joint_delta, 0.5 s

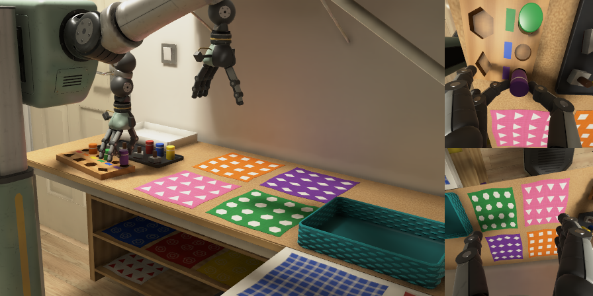R joints 161 64 -145 130 -84 28 54, 380 -363 1110, 0 1 -100, 1 100 1, 126, tips 0 -75 145, 23 74 147, 0 74 147, -23 74 147. L joints 91 18 -114 119 -69 -10 8, 371 55 855, 0 0 -100, 100 -1 0, 27, tips 0 24 145, 23 -78 145, 0 -21 146, -23 -78 145. Torso joints 761. Base. Camera -724 -1275 1373, 75 60 -28, 64 -77 3

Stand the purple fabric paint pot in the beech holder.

L494500496492504495492486t500491497i500500500m500513496r500500500
